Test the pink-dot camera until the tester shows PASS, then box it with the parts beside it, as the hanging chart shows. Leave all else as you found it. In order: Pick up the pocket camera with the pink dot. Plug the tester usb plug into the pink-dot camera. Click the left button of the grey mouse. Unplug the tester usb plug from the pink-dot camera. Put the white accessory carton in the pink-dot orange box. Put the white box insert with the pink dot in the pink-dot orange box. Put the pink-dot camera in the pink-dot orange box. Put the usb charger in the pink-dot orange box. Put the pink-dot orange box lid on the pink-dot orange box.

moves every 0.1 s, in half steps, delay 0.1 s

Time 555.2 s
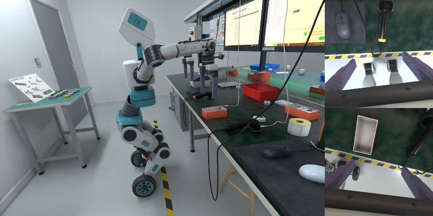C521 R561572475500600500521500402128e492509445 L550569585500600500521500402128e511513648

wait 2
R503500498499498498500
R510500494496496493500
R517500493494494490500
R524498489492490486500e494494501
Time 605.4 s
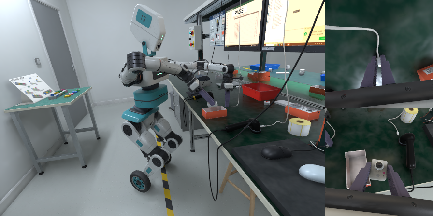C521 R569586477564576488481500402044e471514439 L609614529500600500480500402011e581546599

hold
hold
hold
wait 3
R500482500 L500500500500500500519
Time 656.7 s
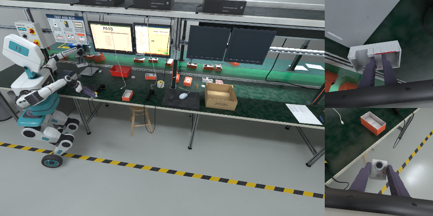C540 R348733566557576531547500412044e291675473 L238751764471589535420497441018e194708703

L596506421506554500500
L584498408500556500500
L567490394492556500500e499506501
L551484382483554500500
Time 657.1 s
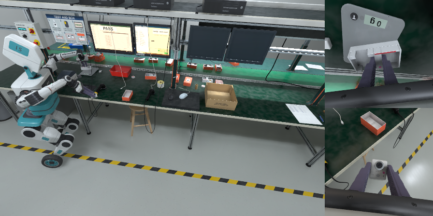C540 R348733566557576531547500412044e291675473 L258752746488587548402499479018e193707703

L539480376479554501500
L534478376479556501500
L535476375482556498500
L537476373485556495500
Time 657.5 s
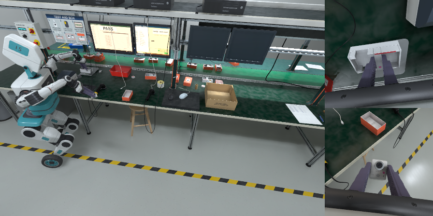C540 R348733566557576531547500412044e291674473 L268747719506592538402498521018e192708702

L537476373485556495500
L538476375483554494500
L539476374483550494500
L542476374485548493500
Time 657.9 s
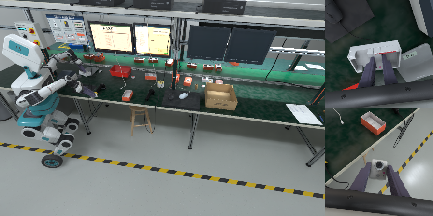C540 R348733566557576531547500412044e291674473 L276742692522595522419505558018e197708704

L544476375485546493500
L544474375486546491500
L545474374487546490500e579490499
L547474375489546488500
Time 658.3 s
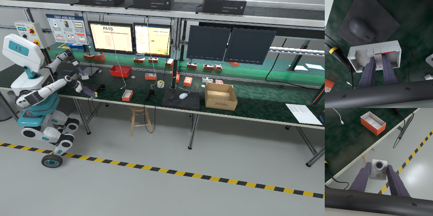C540 R348733566557576531547500412044e291674473 L285737664532595503445516582018e213708705

L551476379490546487500
L563480387497548489500
L576484394506548489500
L583490401512548489500
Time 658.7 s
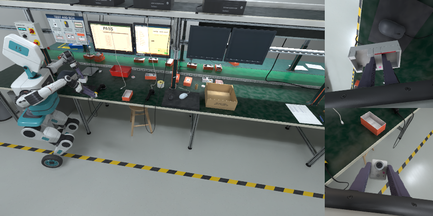C540 R348733566557576531547500412044e291674473 L296732638537592487478522595018e234705703

L585492407513548488500e607486444
L588492410516548488500e598482437
L587492411517548486500
L577492421514542489500
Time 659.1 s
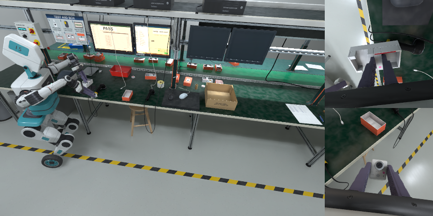C540 R348733566557576531547500412044e291674473 L314730617538591483516512598018e260702690

L564492436512534489500
L546496459507522490500
L527498477503512494500
L513498490500506497500
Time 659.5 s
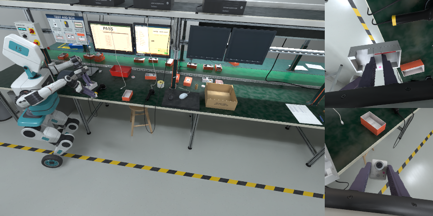C540 R348733566557576531547500412044e291675473 L328729603539590481541501591018e273700677

hold
hold
hold
B499500499
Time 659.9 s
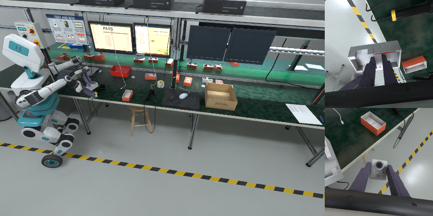C540 R348733566557576531547500412044e291675473 L329729601540590480544500590018e274700676

B494500491
B485500476
R497498497 B476501459
L499498496501500499500 B468502445
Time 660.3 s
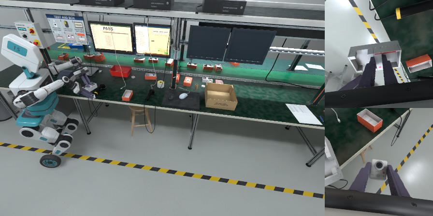C540 R343733559559576528543500410044e285675470 L327729595538590478548501588018e274700674

R499498499 B463502437
R499498499 B462502435
B463502437
B467502443
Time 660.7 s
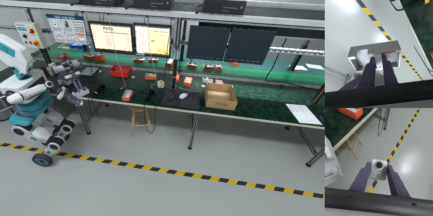C540 R323733532563576516525500403044e250675457 L314729571534590472564500577018e278700659

B474501455
B483501470
L501502501 B493501487
R503502503 L501502504
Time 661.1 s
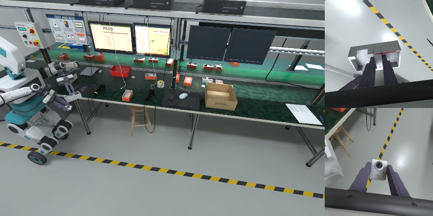C540 R308732518565576509513500401044e222675451 L303729557531590468573500568018e278700647

hold
R501500501
hold
hold
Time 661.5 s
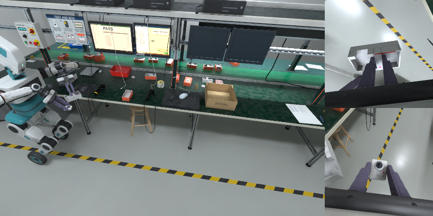C540 R309733519564576508513500401044e222675452 L304729558530590468573500568018e278700648

hold
B503500499
B511500494
B523500487
B536499481
